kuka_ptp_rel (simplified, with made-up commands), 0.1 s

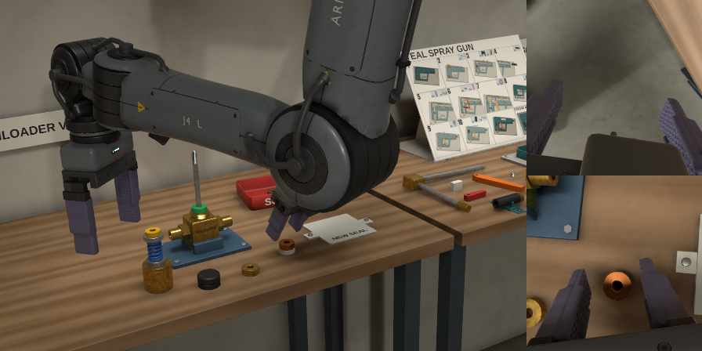R joints 31 51 -100 91 4 -53 -61, 346 -336 900, 44 -24 -87, -47 -88 0, 48. L joints 6 -3 -20 95 -4 -102 24, 440 90 1072, 0 0 -100, 0 -100 0, 94. Torso joints 728. Base. Camera -50 794 1421, 34 -88 -33, -94 -34 -5

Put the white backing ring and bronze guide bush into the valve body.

R: PTP_REL {A1 -0.35, A2 -0.92, A3 -0.18, A4 -1.63, A5 0.44, A6 0.69, A7 0.02}
